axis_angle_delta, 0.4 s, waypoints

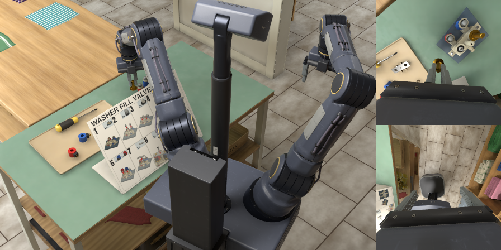R 418 -152 364, 0 0 -100, 0 -100 0, 110. L 351 610 126, 0 0 -100, 66 -75 0, 11. Base. Camera -909 -441 1383, 62 39 -68, 51 -86 -2

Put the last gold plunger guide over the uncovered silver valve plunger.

right position: 0.0 0.0 0.0; rotation: 0.94 -0.33 0.04 0.1
left position: 7.3 -2.7 -0.2; rotation: -0.50 -0.85 -0.17 0.2; gripper: 0.0
base: 0.0 0.0 0.0
